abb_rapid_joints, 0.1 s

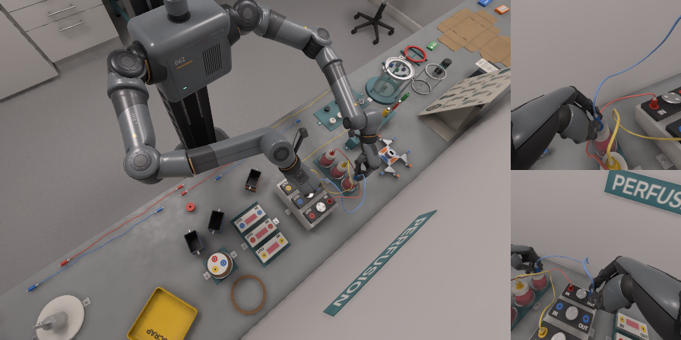R joints 71 40 -66 99 47 -64 87, 649 51 1040, 2 37 -93, 100 -4 1, 0, tips 17 43 123, 25 62 127, 6 34 114, -14 43 56. L joints 49 59 -54 76 82 -34 24, 727 290 908, 8 -39 -92, -99 3 -10, 0, tips 16 -49 120, 25 -67 128, 6 -34 115, -14 -43 56. Torso joints 664. Base. Camera 723 -299 1780, -27 29 -92, 63 77 6
T_ROB_R: MoveAbsJ [71.2,40.0,-66.3,98.6,47.2,-64.2,87.4], vmax, fine, tool0;
T_ROB_R: g_MoveTo 0.0;
T_ROB_R: Set_thumb [16.8,42.7,122.6];
T_ROB_R: Set_index [24.8,62.1,126.6];
T_ROB_R: Set_middle [5.6,34.1,113.8];
T_ROB_R: Set_ring [-13.6,43.1,56.2];
T_ROB_L: MoveAbsJ [48.6,59.5,-53.7,75.5,82.0,-33.7,24.0], vmax, fine, tool0;
T_ROB_L: g_MoveTo 0.0;
T_ROB_L: Set_thumb [16.1,-48.8,119.7];
T_ROB_L: Set_index [25.2,-66.7,127.5];
T_ROB_L: Set_middle [5.6,-34.2,115.3];
T_ROB_L: Set_ring [-13.6,-43.0,56.2];
Set_torso [663.9];
Set_base [0.0,0.0,0.0];

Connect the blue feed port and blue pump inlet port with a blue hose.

T_ROB_R: MoveAbsJ [71.4,39.6,-66.3,98.0,47.5,-64.1,87.1], vmax, fine, tool0;
T_ROB_R: Set_thumb [23.3,82.2,97.8];
T_ROB_R: Set_index [21.8,20.9,103.5];
T_ROB_R: Set_middle [5.6,31.5,112.1];
T_ROB_R: Set_ring [-13.5,43.2,56.1];
T_ROB_L: MoveAbsJ [48.6,59.1,-53.8,75.1,82.4,-34.2,23.4], vmax, fine, tool0;
T_ROB_L: Set_thumb [24.5,-85.7,92.8];
T_ROB_L: Set_index [22.2,-25.8,109.2];
T_ROB_L: Set_middle [5.6,-28.9,111.4];
T_ROB_L: Set_ring [-13.5,-43.1,56.1];
